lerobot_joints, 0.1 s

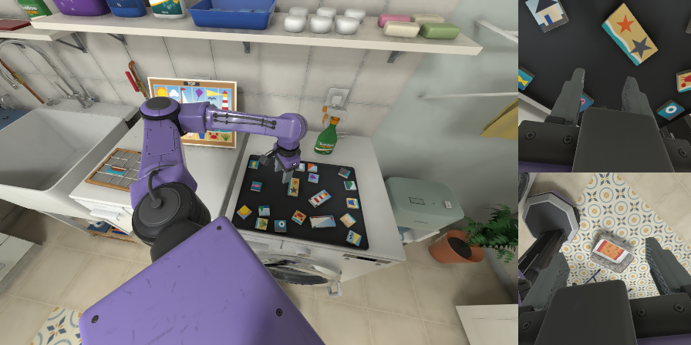R joints 151 -6 -92 82 77 -130 -38, 258 -561 464, 0 0 -100, 0 -100 0, 94. L joints 96 77 79 122 -59 -103 61, 419 310 80, -1 1 -100, -27 -96 -1, 48. Torso joints 750. Base. Head 50 52. Camera 98 58 609, 39 47 -79, 77 -64 0
{"right_j1.pos": 150.7, "right_j2.pos": -6.2, "right_j3.pos": -91.8, "right_j4.pos": 81.9, "right_j5.pos": 76.9, "right_j6.pos": -129.8, "right_j7.pos": -37.6, "right_grip.pos": 100, "left_j1.pos": 95.7, "left_j2.pos": 77.1, "left_j3.pos": 79.2, "left_j4.pos": 121.9, "left_j5.pos": -59.4, "left_j6.pos": -103.3, "left_j7.pos": 61.1, "left_grip.pos": 51, "t1.pos": 750.4, "forward.pos": 0.0, "left.pos": 0.0, "turn_left.pos": 0.0, "pan.pos": 50.2, "tilt.pos": 52.5}

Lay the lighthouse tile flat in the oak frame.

{"right_j1.pos": 150.6, "right_j2.pos": -6.2, "right_j3.pos": -91.8, "right_j4.pos": 81.9, "right_j5.pos": 76.9, "right_j6.pos": -129.8, "right_j7.pos": -37.7, "right_grip.pos": 100, "left_j1.pos": 93.8, "left_j2.pos": 58.6, "left_j3.pos": 78.2, "left_j4.pos": 113.0, "left_j5.pos": -61.7, "left_j6.pos": -97.8, "left_j7.pos": 73.2, "left_grip.pos": 51, "t1.pos": 750.9, "forward.pos": 0.0, "left.pos": 0.0, "turn_left.pos": 0.0, "pan.pos": 50.1, "tilt.pos": 52.4}
